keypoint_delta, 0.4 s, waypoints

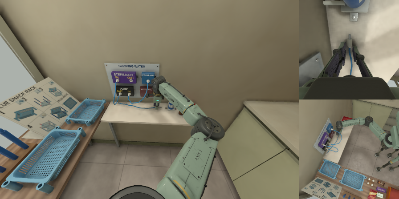R 55 542 610, 0 98 21, 0 21 -98, 20. Base. Head -16 38. Camera 563, 0 61 79, 100 0 0

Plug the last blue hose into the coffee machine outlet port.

R500501500500504481500496519 B500500500
